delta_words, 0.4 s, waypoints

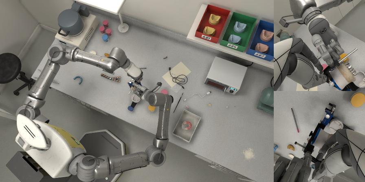R -179 1333 476, -78 5 62, 4 100 -3, 0, tips 18 41 122, 21 59 124, 7 49 67, -11 47 60. L -162 1321 505, 0 100 3, -84 -1 55, 3, tips 16 -36 135, 17 -64 136, 7 -47 77, -11 -43 69. Base. Camera 1599, -11 95 31, 99 12 0

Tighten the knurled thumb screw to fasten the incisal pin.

R down 1 away 1 tipaway 0 open 1t503519491i501483490m500500500r500500500 L right 1 up 1 near 1 ccw 36 tipright 2 close 3t501497500i500502500m500500503r500500502 B500501500
